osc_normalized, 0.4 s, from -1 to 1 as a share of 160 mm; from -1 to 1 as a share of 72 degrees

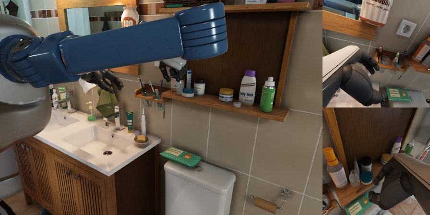R 655 -359 1313, 40 24 -88, 55 -83 2, 11, tips 22 42 175, 23 88 176, 9 62 103, -14 57 91, -30 56 83. L 606 -7 1220, 22 -75 -62, -97 -25 -4, 66, tips 21 -22 177, 33 -110 178, 9 -110 178, -14 -58 94, -31 -55 85. Camera -259 -927 1544, 77 54 -33, 58 -82 1

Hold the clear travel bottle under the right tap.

[0.148, 0.086, 0.077, 0.033, -0.051, -0.220, 0.65, -0.004, -0.044, 0.012, -0.005, 0.050, 0.013, 0.001, -0.001, 0.019, 0.000, -0.005, 0.018, -0.001, -0.002, 0.016, -0.039, -0.301, -0.376, -0.149, -0.024, 0.037, 0.04, 0.000, 0.000, 0.000, 0.000, 0.000, 0.000, 0.000, 0.000, 0.000, 0.000, 0.000, 0.000, 0.000, 0.000, 0.000]
